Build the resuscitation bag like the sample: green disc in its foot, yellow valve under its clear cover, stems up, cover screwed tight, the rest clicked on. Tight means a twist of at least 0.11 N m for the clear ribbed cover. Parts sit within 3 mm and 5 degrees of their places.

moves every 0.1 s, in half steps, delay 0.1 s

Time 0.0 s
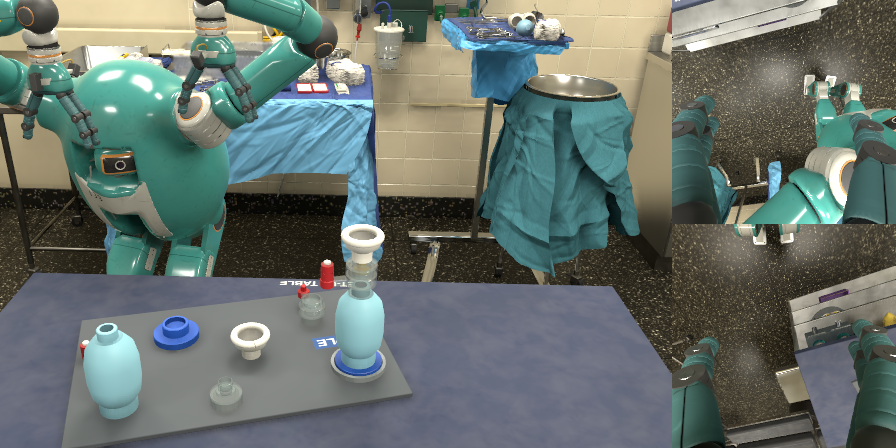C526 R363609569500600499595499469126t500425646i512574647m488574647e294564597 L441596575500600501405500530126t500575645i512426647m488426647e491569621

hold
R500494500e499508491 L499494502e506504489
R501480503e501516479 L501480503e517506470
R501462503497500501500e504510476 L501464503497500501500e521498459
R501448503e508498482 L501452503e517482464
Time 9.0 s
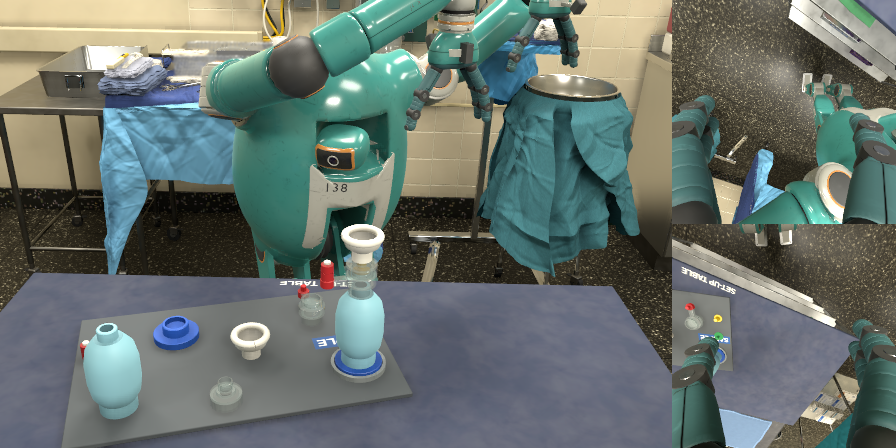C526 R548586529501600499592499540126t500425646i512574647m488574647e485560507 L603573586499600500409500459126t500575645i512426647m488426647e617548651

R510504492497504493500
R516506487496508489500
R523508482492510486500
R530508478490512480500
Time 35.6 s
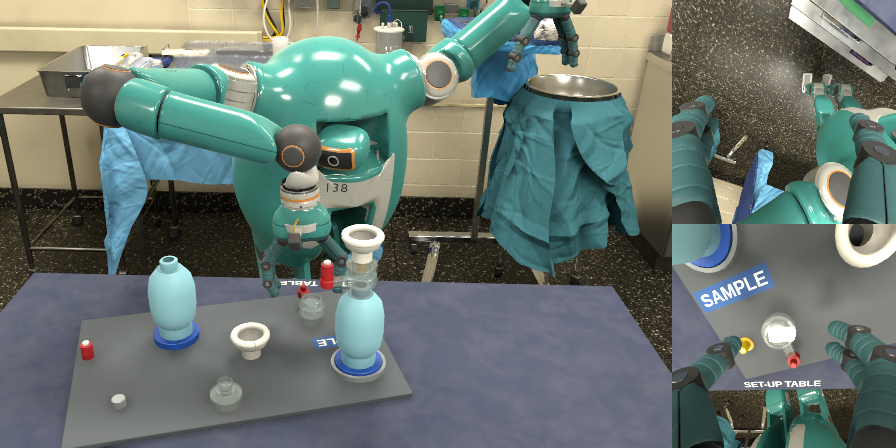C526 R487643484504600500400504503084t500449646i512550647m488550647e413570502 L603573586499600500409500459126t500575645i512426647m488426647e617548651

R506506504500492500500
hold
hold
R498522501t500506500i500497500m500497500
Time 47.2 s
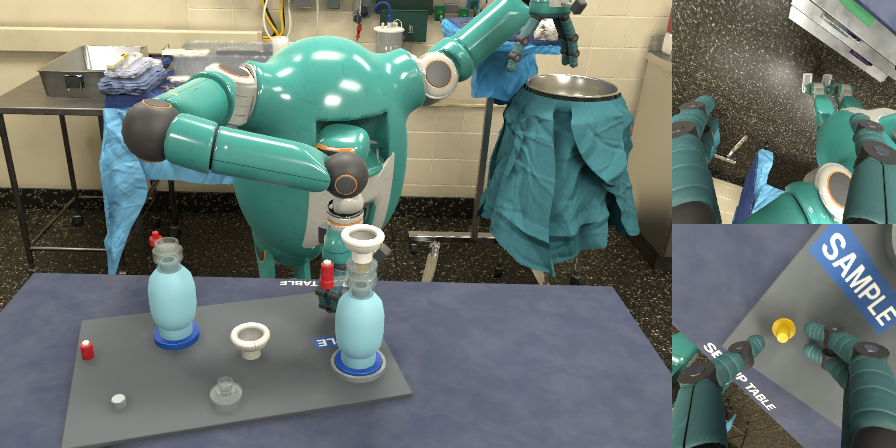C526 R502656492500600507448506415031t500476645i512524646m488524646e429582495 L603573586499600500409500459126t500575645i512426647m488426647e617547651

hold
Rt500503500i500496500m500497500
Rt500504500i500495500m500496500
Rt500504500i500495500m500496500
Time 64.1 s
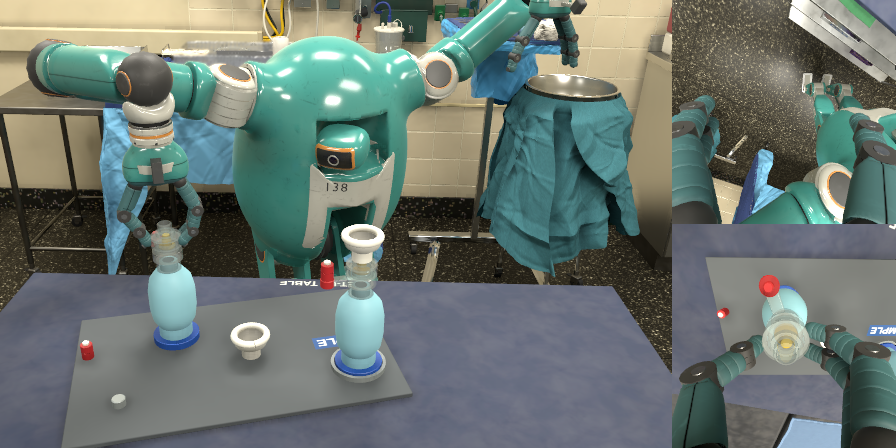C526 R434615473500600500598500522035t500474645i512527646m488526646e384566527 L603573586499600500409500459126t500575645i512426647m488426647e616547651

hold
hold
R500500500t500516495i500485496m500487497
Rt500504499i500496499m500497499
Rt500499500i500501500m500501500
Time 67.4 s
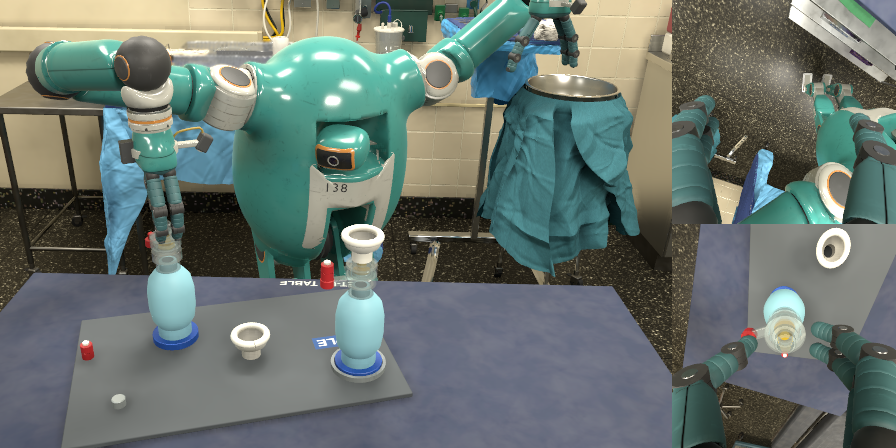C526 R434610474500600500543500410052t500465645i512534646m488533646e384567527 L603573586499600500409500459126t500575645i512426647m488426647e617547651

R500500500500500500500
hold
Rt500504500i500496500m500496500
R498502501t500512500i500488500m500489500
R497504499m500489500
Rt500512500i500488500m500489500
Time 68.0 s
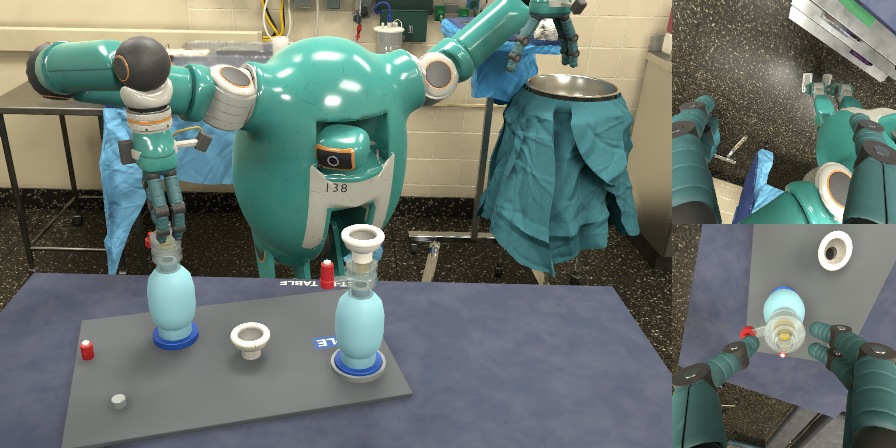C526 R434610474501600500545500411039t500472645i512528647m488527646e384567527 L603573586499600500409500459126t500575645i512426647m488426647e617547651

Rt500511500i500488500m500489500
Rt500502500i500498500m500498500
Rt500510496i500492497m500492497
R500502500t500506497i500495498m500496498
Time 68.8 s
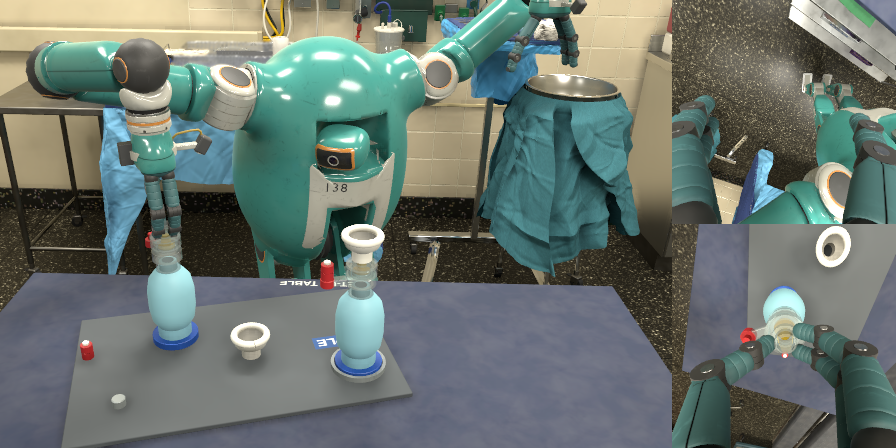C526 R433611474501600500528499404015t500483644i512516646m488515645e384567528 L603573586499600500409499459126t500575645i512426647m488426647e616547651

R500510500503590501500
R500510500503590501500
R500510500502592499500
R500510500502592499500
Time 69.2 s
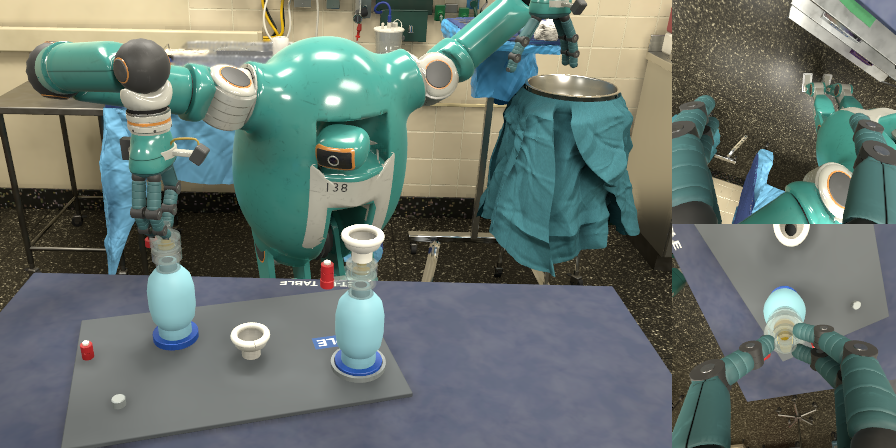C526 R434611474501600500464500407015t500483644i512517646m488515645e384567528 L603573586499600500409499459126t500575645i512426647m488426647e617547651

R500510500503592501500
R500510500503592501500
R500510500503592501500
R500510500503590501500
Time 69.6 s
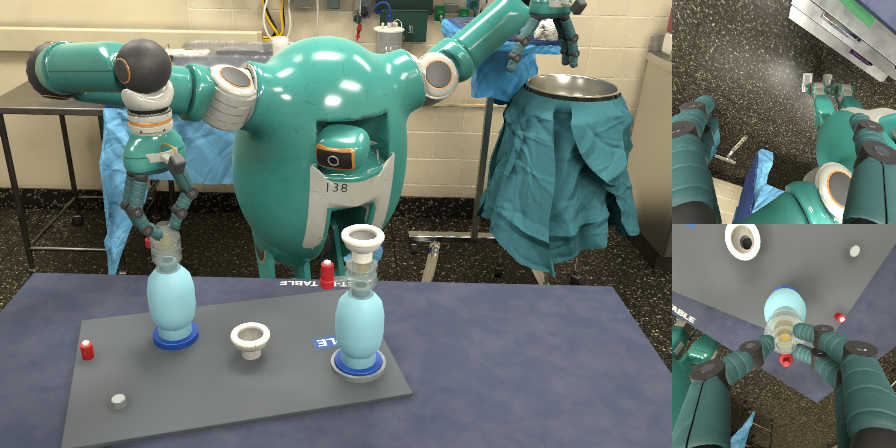C526 R434611474501600499413500450015t500483644i512517646m488515645e384567528 L603573586499600500409500459126t500575645i512426647m488426647e617547651

R500510500503590501500
R499510498502590499500
R499510498502590499500
R499510498503590501500
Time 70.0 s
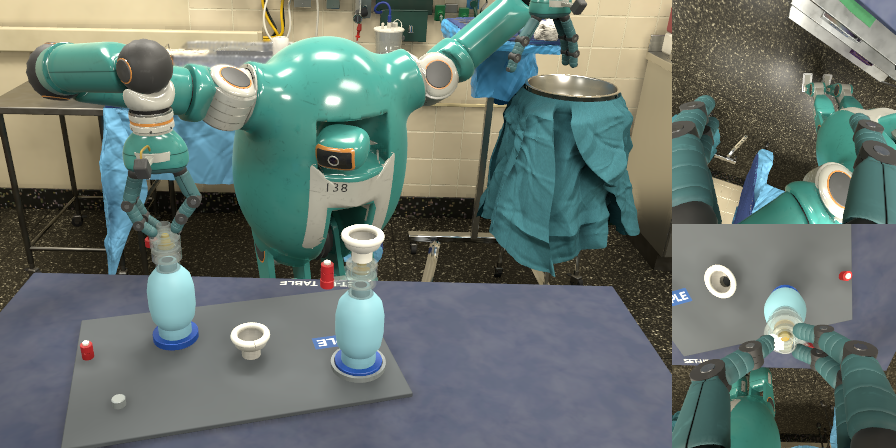C526 R434611474501600499401501513015t500483644i512517646m488515645e384567527 L603573586499600500409499459126t500575645i512426647m488426647e617547651

R499510498503592501500
R499510498503592501500
R497510499502590499500
R497510499502590499500
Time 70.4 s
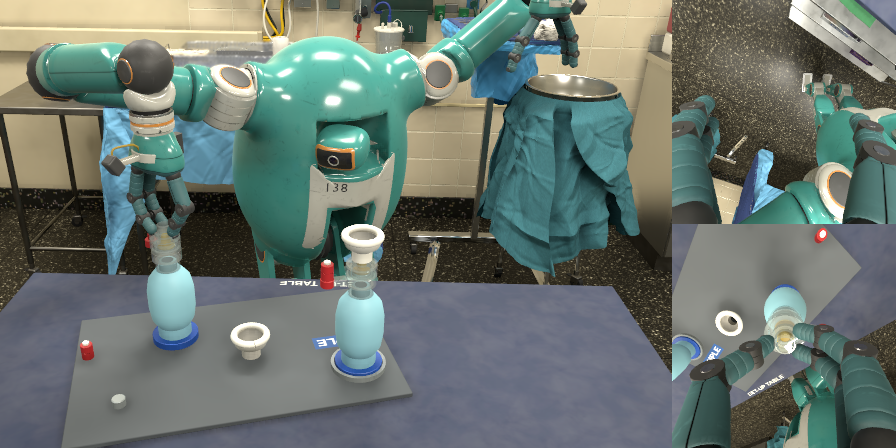C526 R434611473500600500430500572015t500483644i512517646m488515645e384568527 L603573586499600500409499459126t500575645i512426647m488426647e617547651

R499510498504592500500
R499510498504592500500
R497510499503590501500
R497510499503590501500
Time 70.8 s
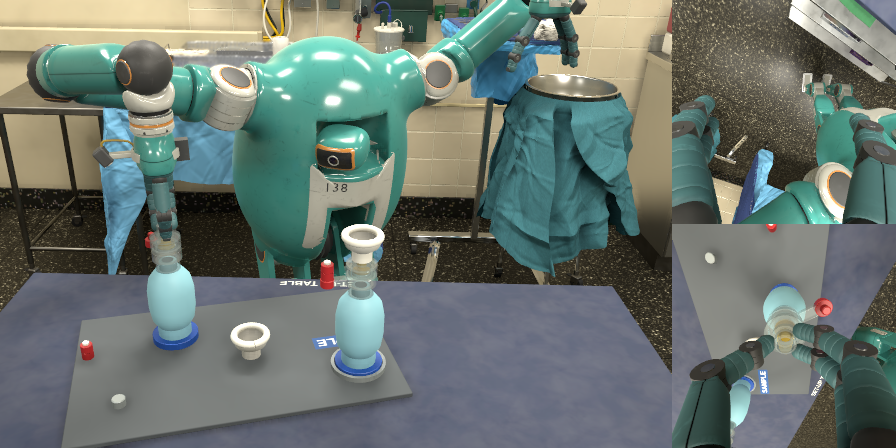C526 R434611473501600501482500598015t500483644i512517646m488515646e384568526 L603573586499600500409500459126t500575645i512426647m488426647e617547651

R497510499502592499500
R497510499502590499500
R498510501503590501500
R498510501503592501500
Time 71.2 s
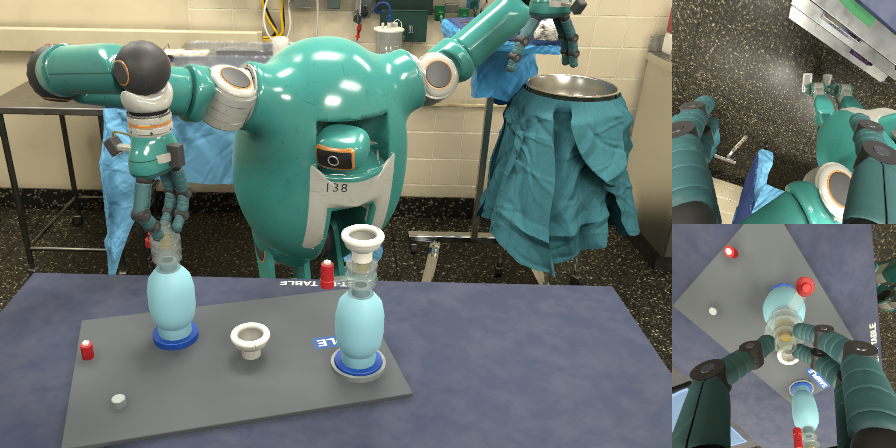C526 R434611473501600500553499585015t500483644i512517646m488515646e384568527 L603573586499600500409500459126t500575645i512426647m488426647e617547651

R498510501503592501500
R498510501503590501500
R498510501503582501500
R498510501502550499500
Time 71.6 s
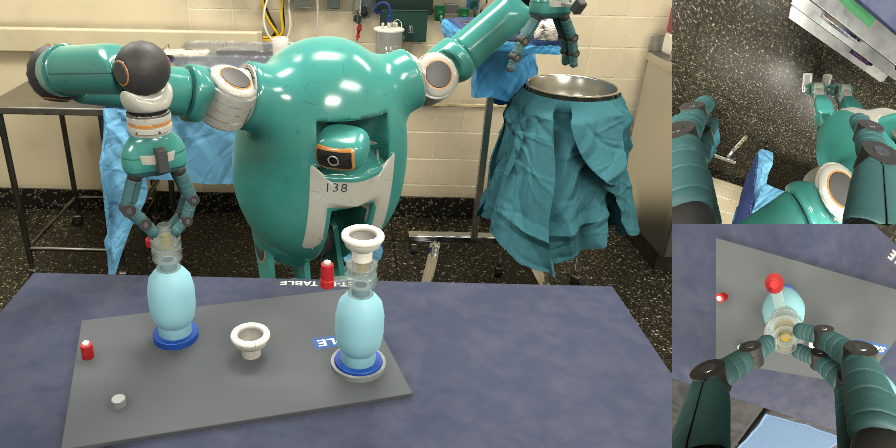C526 R434612473501600500594499534015t500483644i512517646m488515646e384568527 L603573586499600500409500459126t500575645i512426647m488426647e617547651

R497508499502518499500
hold
R500510500i500499500m500499499
R500500500500500500500
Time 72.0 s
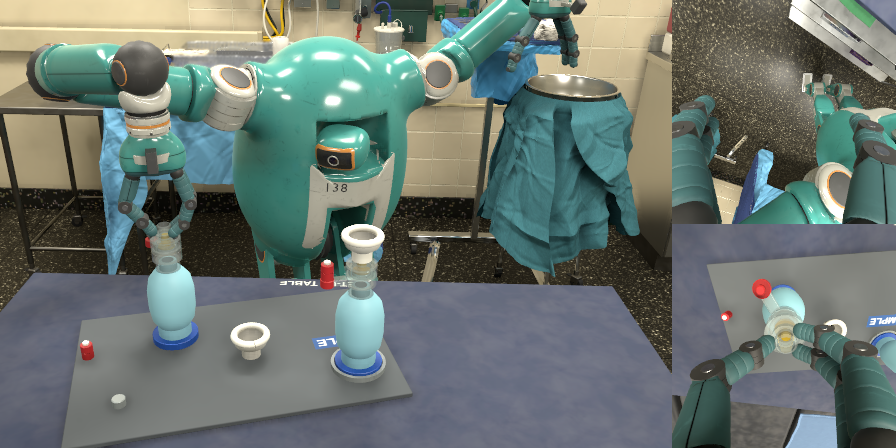C526 R434612473501600500598499520015t500484644i512517646m488515646e384568527 L603573586499600500409500459126t500575645i512426647m488426647e617547651

Rt500501500m500499500
Rt500499500i500501500m500501501
Rt500497500i500502500m500503501
R501502502501490502500t500496500i500503500m500504500
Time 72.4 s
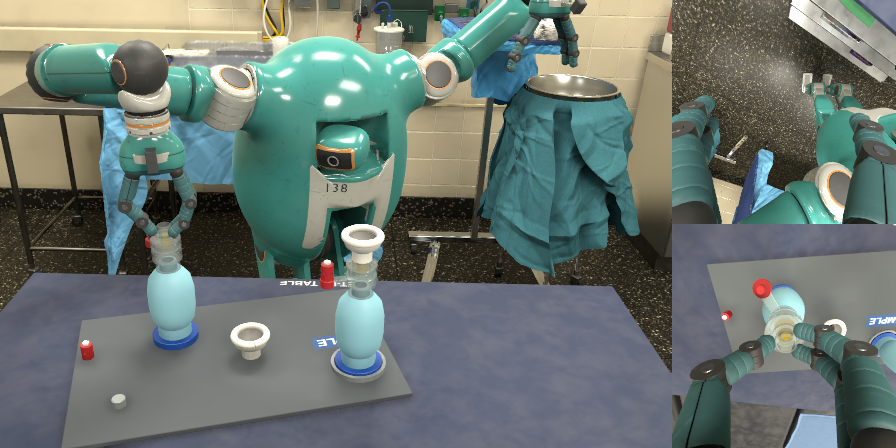C526 R434611473501600500598499520017t500483644i512518646m488515646e384568527 L603573586499600500409500459126t500575645i512426647m488426647e617547651

R501502502498450501500t500497500i500503500
R502500499497410499500
R502498499497394499500i500501500m500502500
R502498499498390501500t500499501m500503501
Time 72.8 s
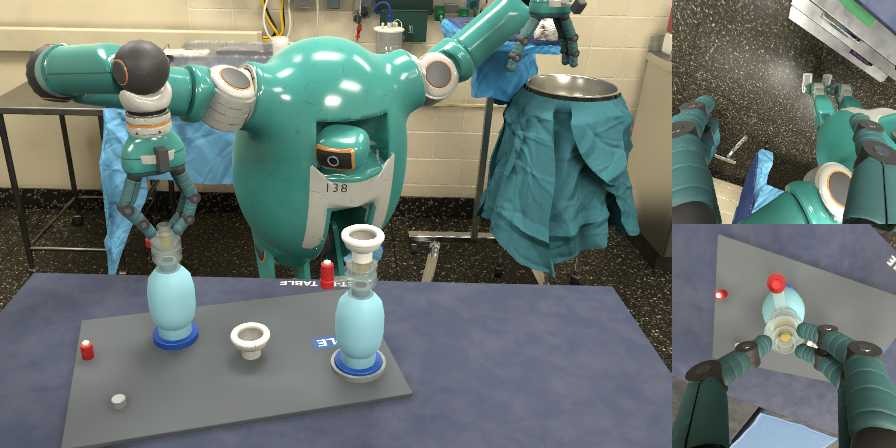C526 R434611473501600500573499569023t500480644i512520646m488519645e384568527 L603573586499600500409500459126t500575645i512426647m488426647e617547651

R502500499498388501500t500498501i500501501
R500500500497386499500t500498501
R501500502497388499500
R501500502496390500500t500499500i500501500m500501500
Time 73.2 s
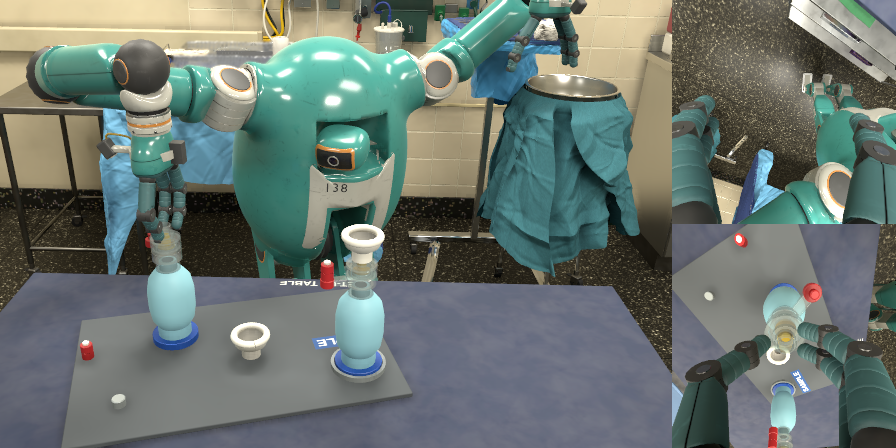C526 R434611473501600500499500600026t500478645i512521647m488521646e384568527 L603573586499600500409500459126t500575645i512426647m488426647e617547651

R501500502497388499500
R501500502497386499500
R500500500497388499500
R498502501497388499500
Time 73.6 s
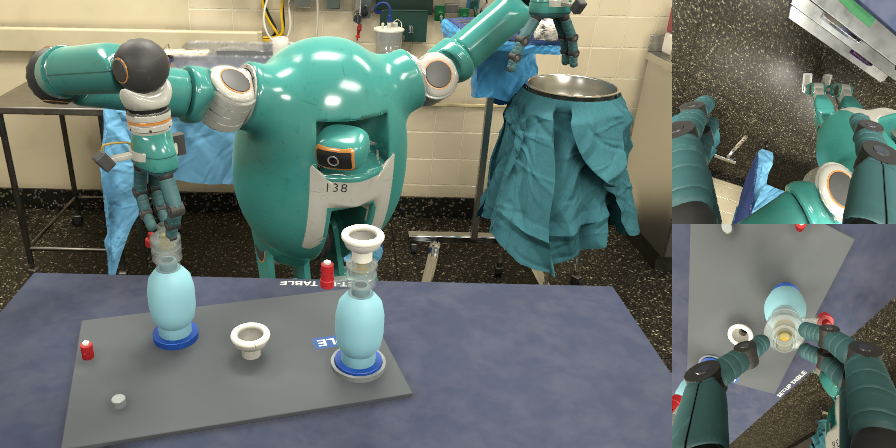C526 R434611473502600500426501567028t500477645i512522647m488522646e384569527 L603573586499600500409500459126t500575645i512426647m488426647e617547651

R498502501497388499500e501494502
R499500503496388500500
R499498503496388500500
R498502501498388501500
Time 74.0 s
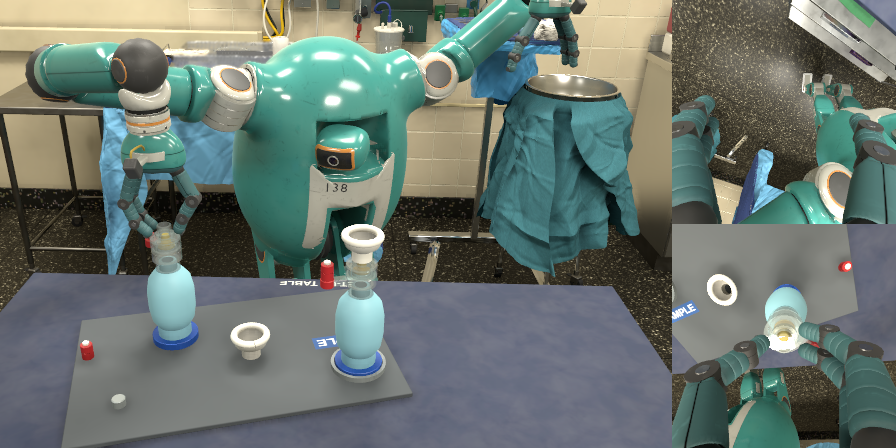C526 R434611474502600500401502489028t500477645i512522647m488522646e383568528 L603573586499600500409500459126t500575645i512426647m488426647e616547651

R499502498498388501500
R499500498497388499500
R498500501497388499500
R498500501497388499500
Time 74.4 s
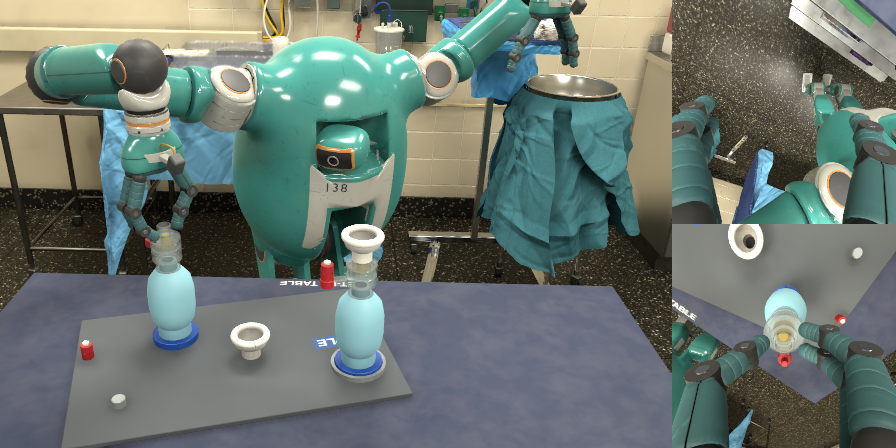C526 R434611474502600501440502420028t500477645i512522647m488522646e383569527 L603573586499600500409500459126t500575645i512426647m488426647e616547651

R499500498497388499500
R499500498498388501500
R499500498498388501500
R499500498497398499500e501494502
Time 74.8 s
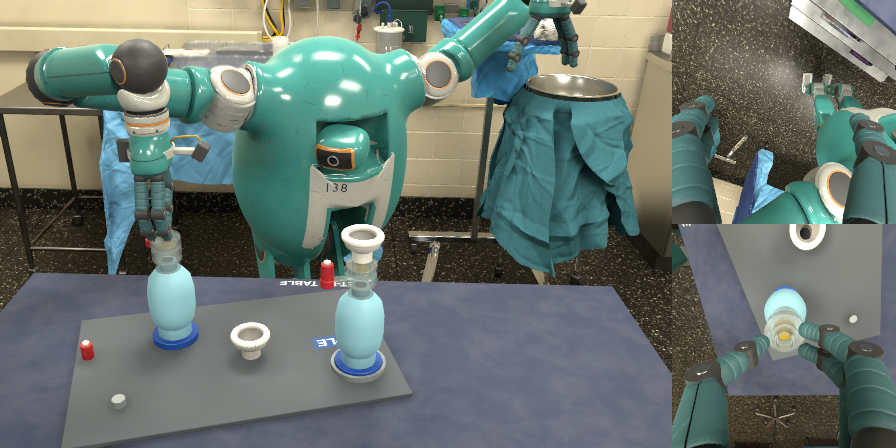C526 R433611474501600501508501400028t500477645i512522647m488522646e384570527 L603573586499600500409500459126t500575645i512426647m488426647e616547651

R500500500497438499500
hold
hold
R500502500500500500500
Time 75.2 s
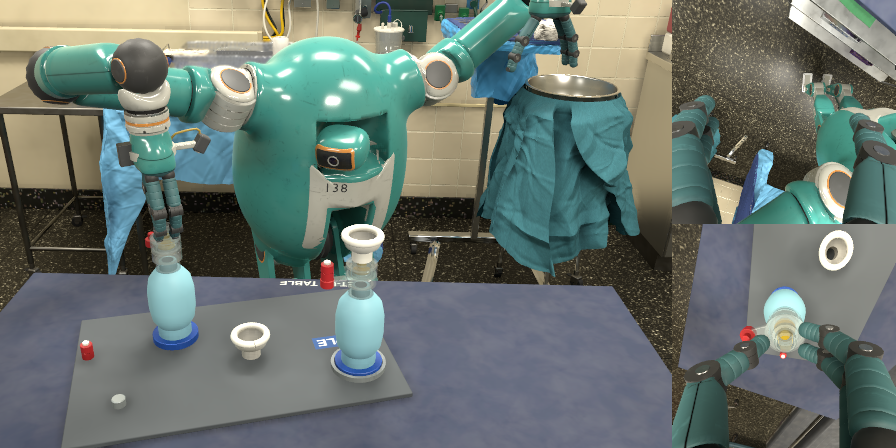C526 R433611473501600501544500410028t500477645i512522647m488522646e384569527 L603573586499600500409500459126t500575645i512426647m488426647e617547651

hold
Rt500504500i500495500m500496500
R499502498
Rt500504500i500495500m500496500
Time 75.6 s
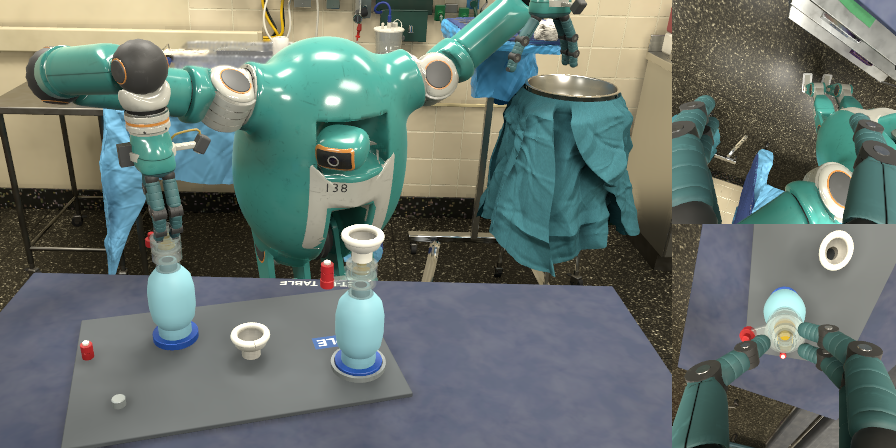C526 R433611473501600501545500410022t500480645i512519647m488519646e384569527 L603573586499600500409500459126t500575645i512426647m488426647e617547651

R499502498t500504500i500495500m500496500
R500502500500508500500t500499500i500499500m500496500
R500506500503540501500t500501500i500499500m500501500
R500508500503572501500t500505498i500495498m500498499
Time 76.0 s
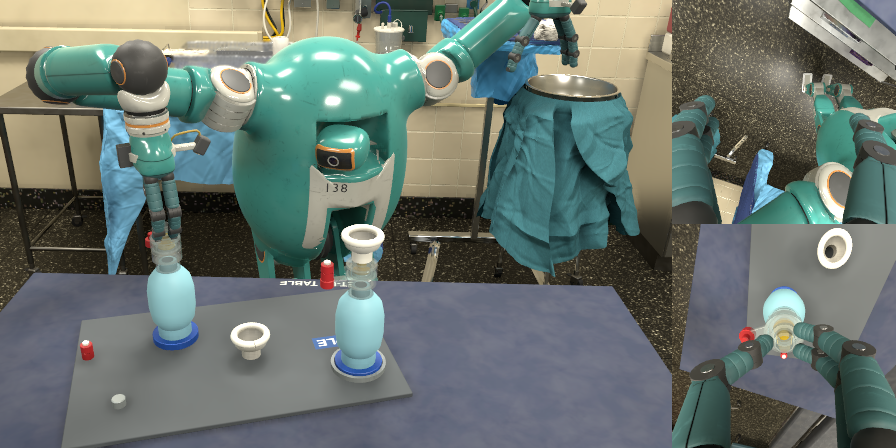C526 R433611473501600501533501406019t500481645i512517647m488516646e384569527 L603573586499600500409500459126t500575645i512426647m488426647e617547651

R500508500503588501500t500507498m500498499
R500508500503590501500
R500510500503590501500
R500510500503590501500
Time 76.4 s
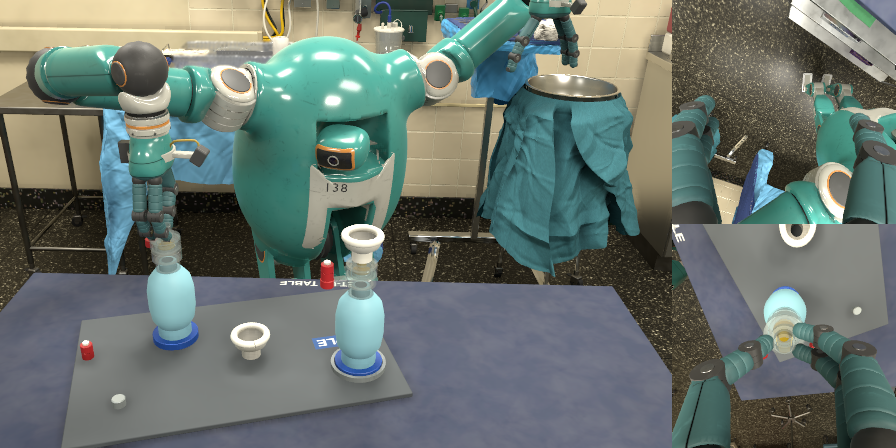C526 R433612473501600501477501403017t500482645i512517646m488516646e384569527 L603573586499600500409499459126t500575645i512426647m488426647e617547651

R500510500503590501500
R500510500503590501500
R500510500503592501500
R500510500503590501500
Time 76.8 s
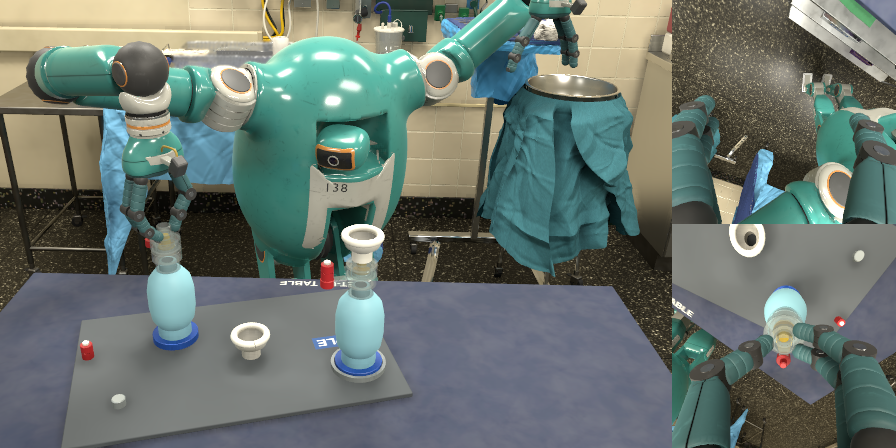C526 R434612474502600501422502438017t500482645i512517646m488515646e384569527 L603573586499600500409499459126t500575645i512426647m488426647e617547651

R502510499503590501500
R501510497503590501500
R499508498503590501500
R499508498504592500500
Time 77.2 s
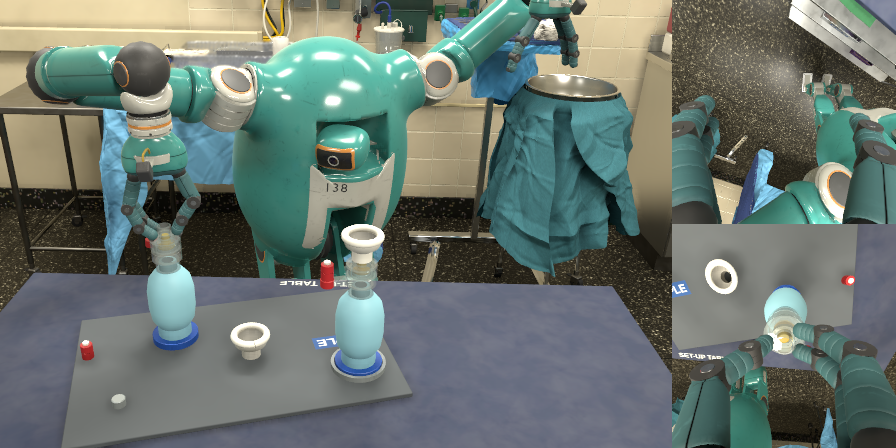C526 R434612474501600500400501507017t500482645i512517646m488515646e384569527 L603573586499600500409500459126t500575645i512426647m488426647e617547651

R499510498504592500500
R499510498503590501500
R499510498503590501500
R499510498503590501500
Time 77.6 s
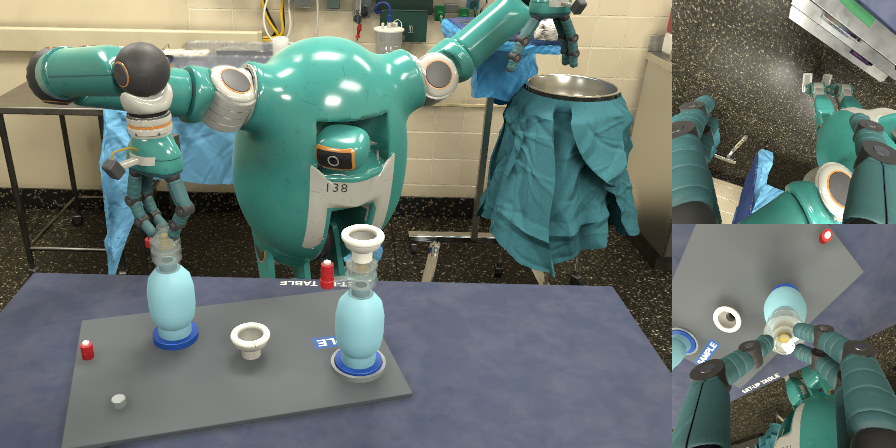C526 R434612473501600500426501568017t500482645i512517646m488516646e384569527 L603573586499600500409499459126t500575645i512426647m488426647e617547651

R499510498503590501500
R499510498503590501500
R499510496504590500500
R499510496504590500500
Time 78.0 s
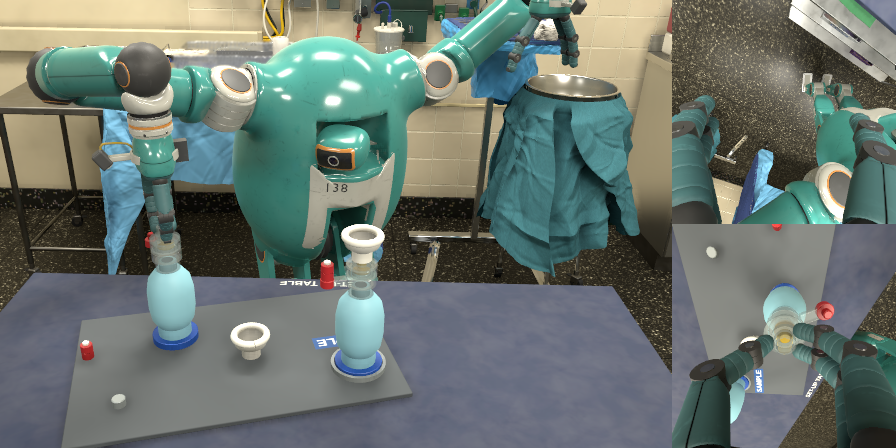C526 R434612473501600500484500599017t500482645i512517646m488516646e384569526 L603573586499600500409499459126t500575645i512426647m488426647e617547651

R499510498503590501500
R497510499503592501500
R497510499503590501500
R497510499502590499500
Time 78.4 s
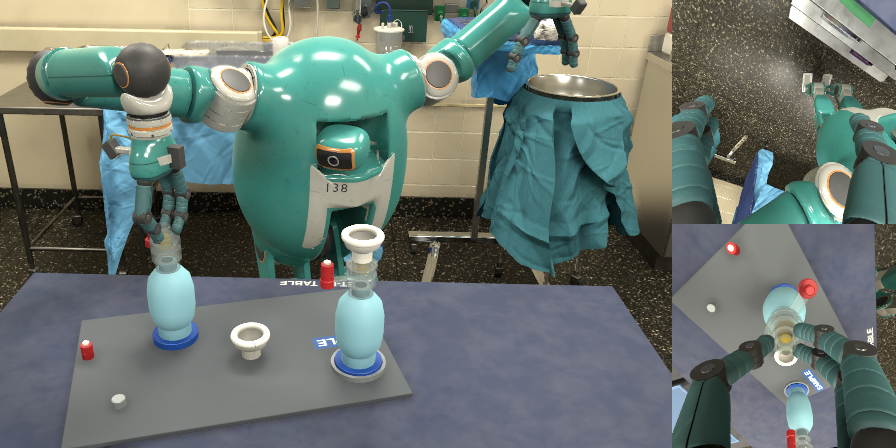C526 R434612473501600500548499588017t500483645i512517646m488516646e384569526 L603573586499600500409499459126t500575645i512426647m488426647e617547651

R497510499502592499500t500504499m500497499
R497510499504590500500
R497510499504590500500
R500510500503578501500
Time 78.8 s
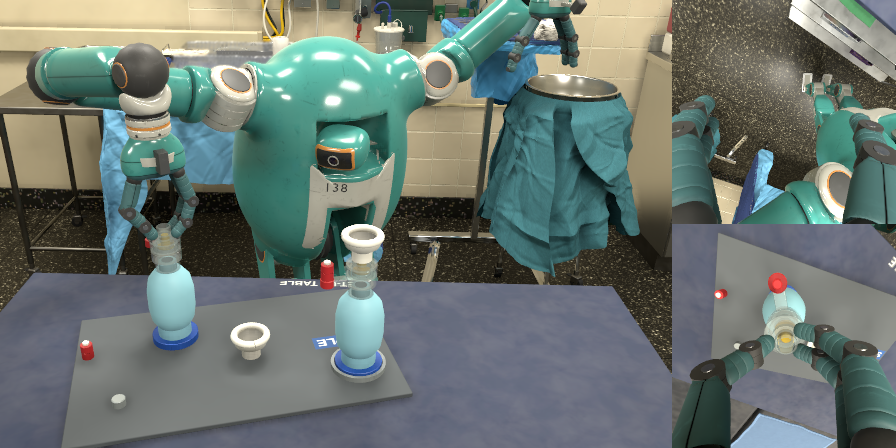C526 R434612473501600501592499539017t500483645i512517646m488516646e384569526 L603573586499600500409499459126t500575645i512426647m488426647e617547651

R500510500502546499500
R500510500502516499500
hold
hold
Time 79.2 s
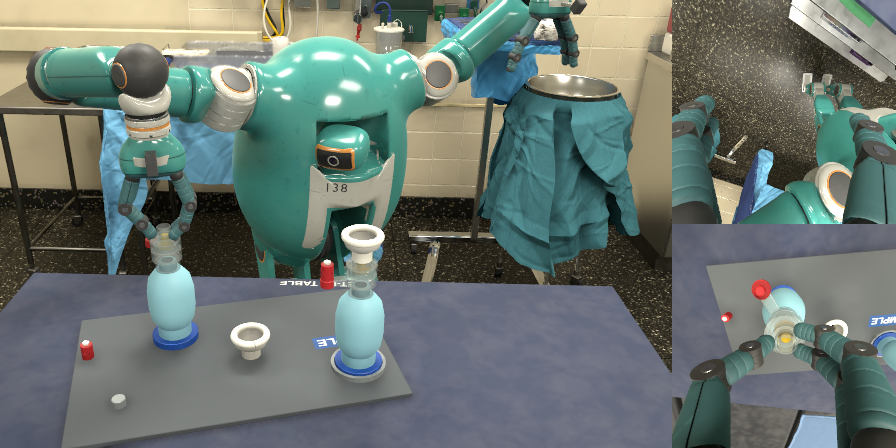C526 R433612473501600501598499519017t500483645i512517646m488516646e384569527 L603573586499600500409500459126t500575645i512426647m488426647e617547651

R499500498t500503499i500497499m500498499
R499498498t500501500i500499500m500499500
Rt500499500i500501500m500501500
R500500500500492500500t500497500i500503500m500503500
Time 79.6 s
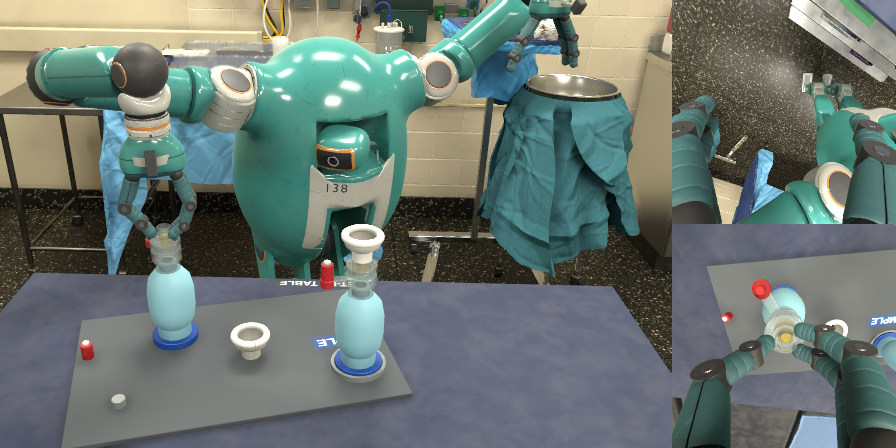C526 R433612473501600501598499519018t500482645i512518647m488516646e384569526 L603573586499600500409500459126t500575645i512426647m488426647e617548651

R501500502497454499500t500496500i500503500m500504500
R502500499497412499500t500497500
R502500499497390499500m500503500
R502502499498388501500t500499500i500501500
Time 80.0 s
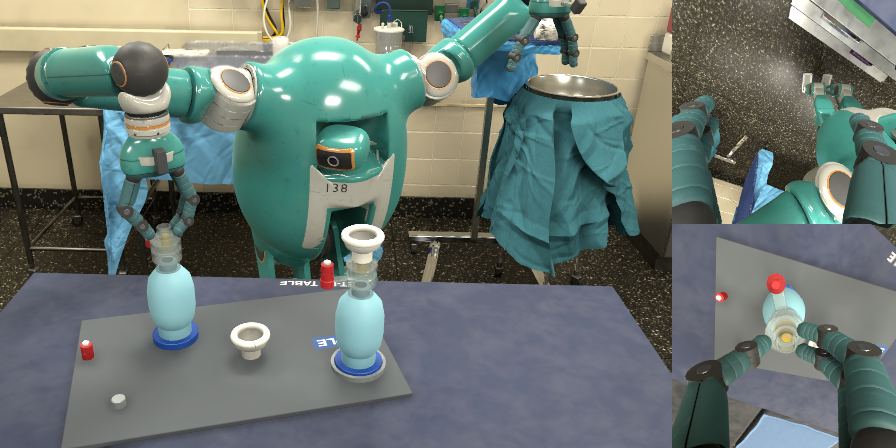C526 R434612473501600501574498567025t500479645i512521647m488520646e384569526 L603573586499600500409500459126t500575645i512426647m488426647e617547651

R503500501498388501500t500499500m500502500
R503500501497388499500m500502501
R501500502497388499500t500499501
R501500502497386499500
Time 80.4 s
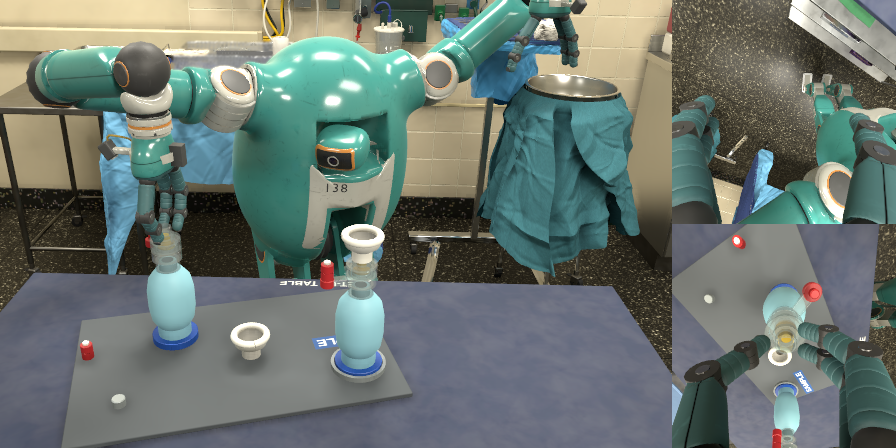C526 R434612473501600501501499600027t500478645i512521647m488522647e384570526 L603573586499600500409500459126t500575645i512426647m488426647e617547651

R501502502498388501500
R501502502498390501500
R500500500497388499500
R498500501499388498500e501494502
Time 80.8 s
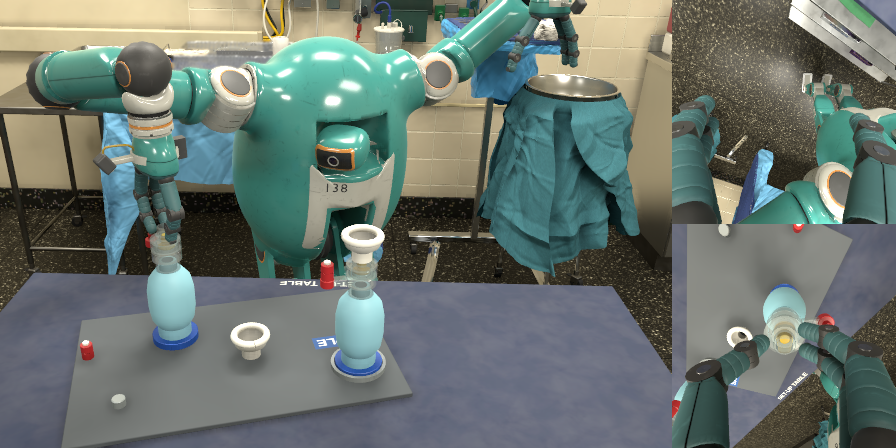C526 R434612473501600500427500568028t500477646i512522647m488522647e384571526 L603573586499600500409500459126t500575645i512426647m488426647e617547651

R498500501497388499500
R501500502497388499500
R499500503497386499500
R498502501497388499500
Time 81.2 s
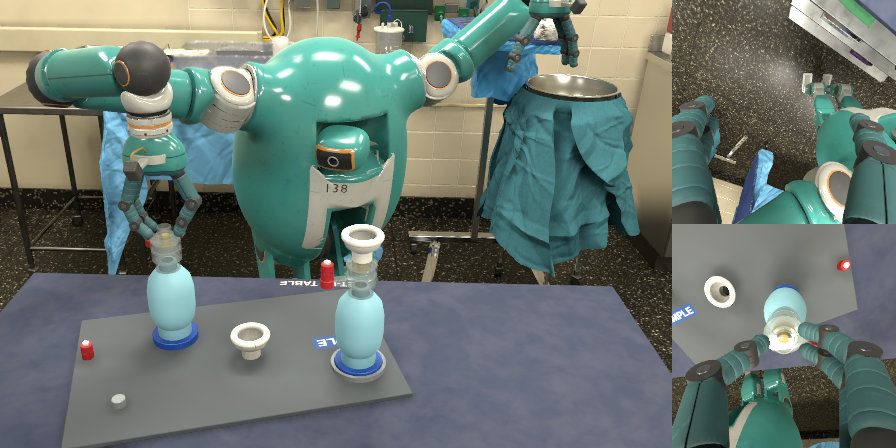C526 R434612474501600501400501502028t500477646i512522647m488522647e384570526 L603573586499600500409500459126t500575645i512426647m488426647e617548651

R497502499497388499500
R497500499498388501500
R498500501498386501500
R500500500497386499500
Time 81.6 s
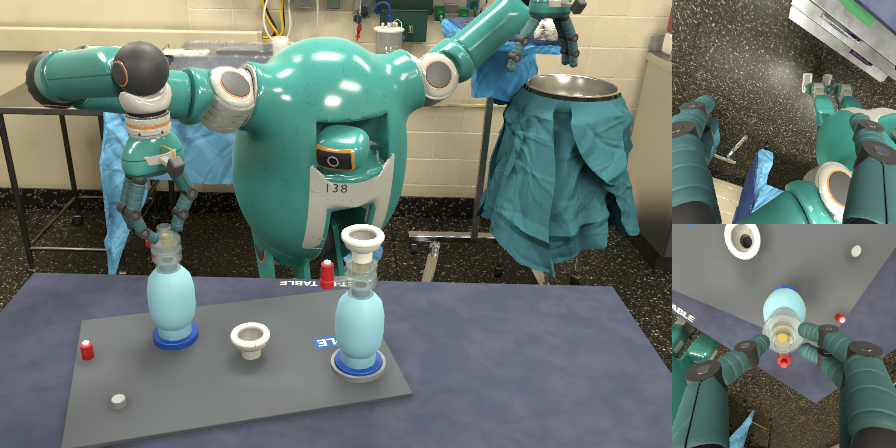C526 R433612474501600501439501421028t500477646i512522647m488522647e383571526 L603573586499600500409500459126t500575645i512426647m488426647e617548651

R499500498497388499500
R499500498497388499500
R499502498497388499500
R499500498498396501500
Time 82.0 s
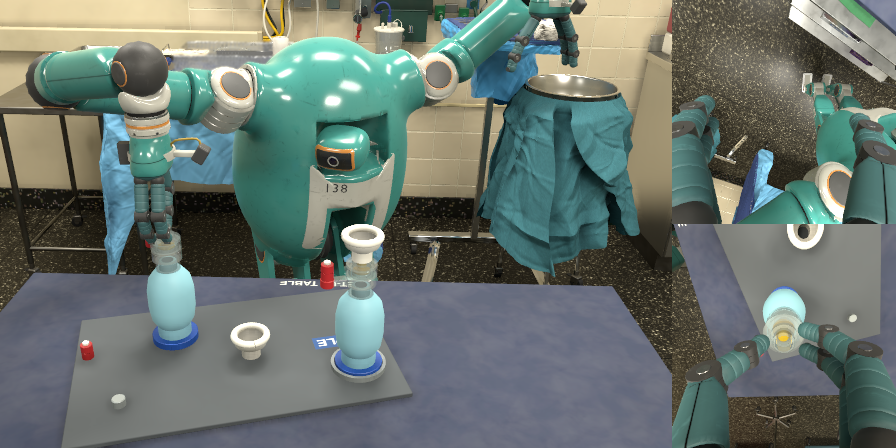C526 R433612473502600500517500401028t500477646i512522647m488522647e383571526 L603573586499600500409500459126t500575645i512426647m488426647e617548651

R500500500500434500500
R500500500500474500500
hold
hold
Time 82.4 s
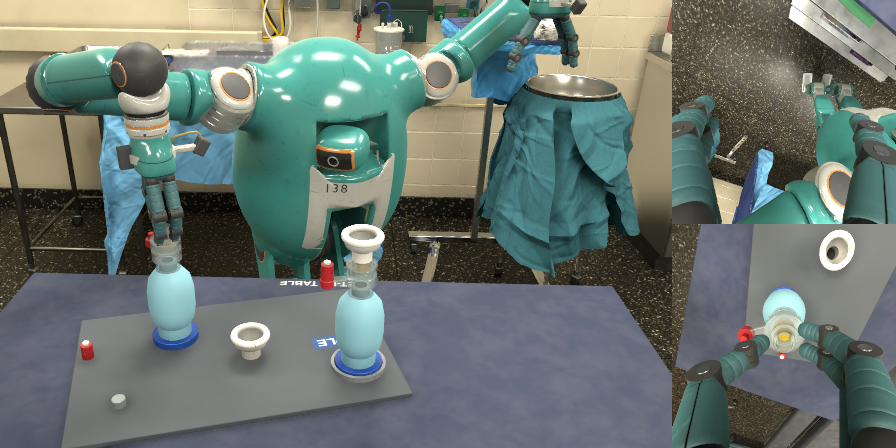C526 R433612473501600501546500411028t500477646i512522647m488522647e383572526 L603573586499600500409500459126t500575645i512426647m488426647e617548651

R500500500500502500500t500505500i500496500m500495500
Rt500506500i500495500m500489500
Rt500506500i500495500m500494500
Rt500501500i500495500m500494500
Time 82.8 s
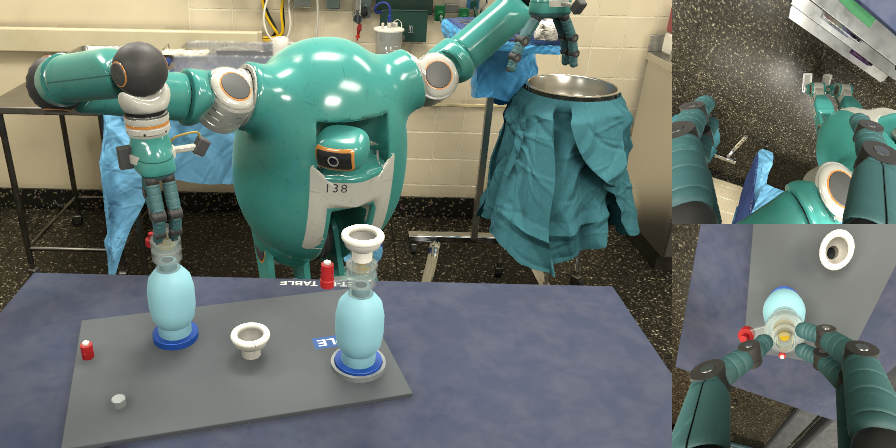C526 R433612473501600501545500411020t500481646i512519647m488516647e383572526 L603573586499600500409500459126t500575645i512426647m488426647e617548651

R500504500t500507497i500495498m500496498
R500510500i500496498
R500514500t500509497i500495498m500496498
R500516500t500507498
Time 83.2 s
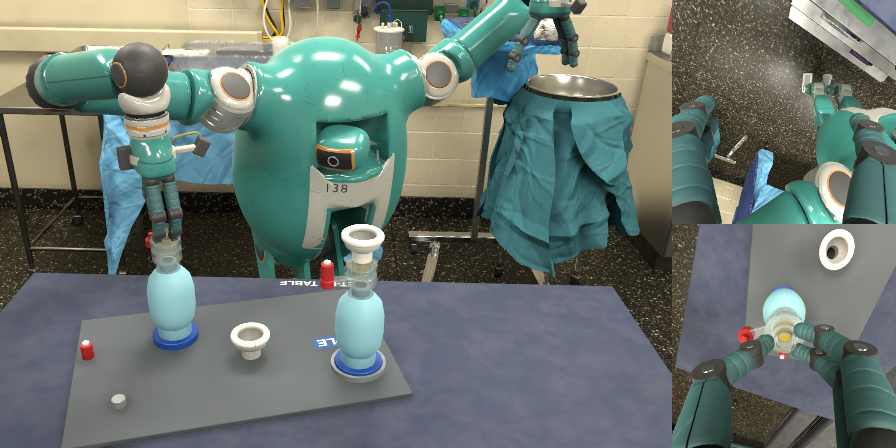C526 R433612473501600500545500411017t500483645i512518646m488515646e383572526 L603573586499600500409499459126t500575645i512426647m488426647e617548651

R499518498
R501520497
hold
hold
R499522498502506499500
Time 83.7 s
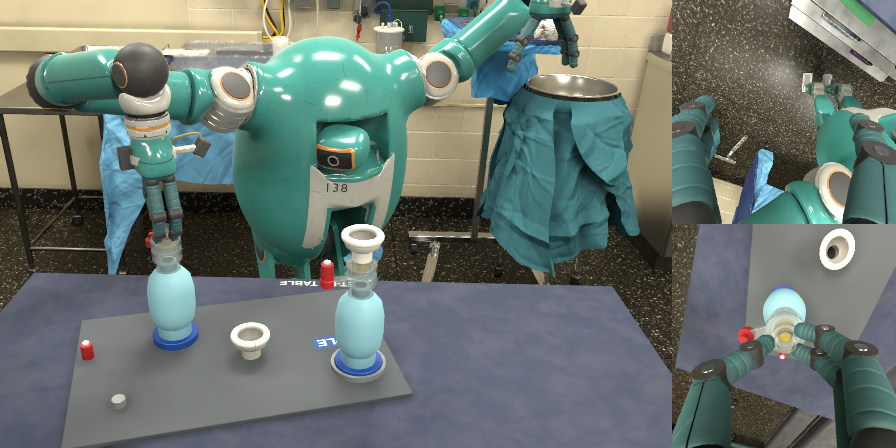C526 R433612473501600500545500411017t500483645i512518646m488515646e383572526 L603573586499600500409499459126t500575645i512426647m488426647e617548651

R500522500502538499500
R500520500502570499500
R502520499503586501500
R501520497504592500500
